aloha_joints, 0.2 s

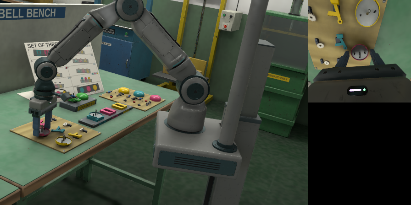R joints -7 42 11 98 -11 42 36, 579 143 25, 0 0 -100, 21 98 0, 66. Torso joints 483. Base. Camera 225 1330 595, -2 -95 -32, -99 -3 15
[-0.125, 0.732, 0.198, 1.702, -0.196, 0.728, 0.637, 0.60, 0.483, 0.000, 0.000, 0.000]

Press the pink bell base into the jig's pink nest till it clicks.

[-0.127, 0.736, 0.197, 1.706, -0.197, 0.719, 0.638, 0.60, 0.483, 0.000, 0.000, 0.000]
